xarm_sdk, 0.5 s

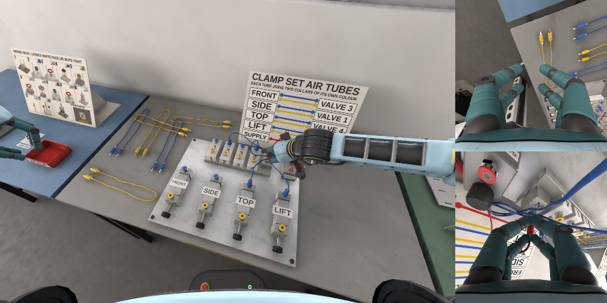R 510 -170 114, 54 19 -82, -39 92 -5, 0, tips 19 -5 131, 19 6 132, -19 6 133, -19 -10 133. L 441 547 234, -8 -12 -99, 83 -56 0, 25, tips 19 20 131, 19 -20 131, -19 -20 131, -19 20 131. Base. Head -1 52. Camera 129 0 611, 62 -1 -79, -1 -100 0
right.set_servo_cartesian([510.3, -170.4, 113.9, -176.3, 34.9, -154.6])
right.set_gripper_position(0)
right.move_thumb(18.6, -4.6, 131.2)
right.move_index(18.6, 5.6, 132.2)
right.move_middle(-18.6, 5.9, 132.5)
right.move_ring(-18.6, -9.9, 133.0)
left.set_servo_cartesian([441.5, 547.1, 234.4, 179.8, 8.1, 55.6])
left.set_gripper_position(187)
left.move_thumb(18.6, 20.5, 131.0)
left.move_index(18.6, -20.4, 130.8)
left.move_middle(-18.6, -20.4, 130.8)
left.move_ring(-18.6, 20.4, 130.8)
base.move(0.0, 0.0, 0.0)
head.move(-0.9, 51.8)

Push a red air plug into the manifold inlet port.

right.set_servo_cartesian([499.0, -171.3, 116.0, -180.1, 26.3, -156.7])
right.move_thumb(18.6, 9.7, 123.6)
right.move_index(18.6, -16.9, 119.5)
right.move_middle(-18.6, -17.9, 118.8)
right.move_ring(-18.6, 15.0, 119.5)
left.set_servo_cartesian([441.2, 547.2, 234.3, 179.8, 8.1, 55.6])
left.move_thumb(18.6, 20.5, 131.4)
left.move_index(18.6, -20.5, 131.6)
left.move_middle(-18.6, -20.5, 131.6)
left.move_ring(-18.6, 20.5, 131.6)
base.move(-0.2, -0.1, 0.0)
